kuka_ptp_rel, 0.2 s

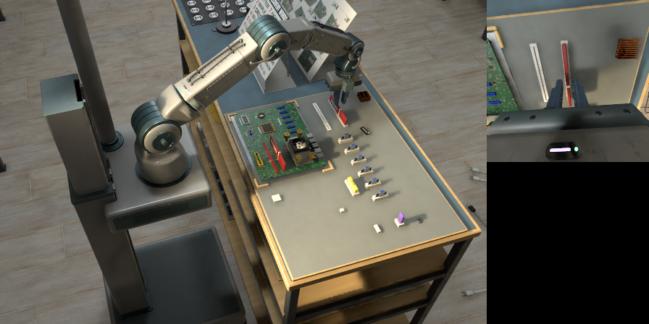R joints -8 57 8 66 -8 58 -73, 700 133 70, 0 0 -100, 100 -2 0, 17. Torso joints 542. Base. Camera -25 -1017 1257, 20 63 -75, 95 -32 -1

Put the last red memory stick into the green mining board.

PTP_REL {A1 0.00, A2 1.03, A3 -0.06, A4 0.32, A5 -0.14, A6 -1.33, A7 0.08}
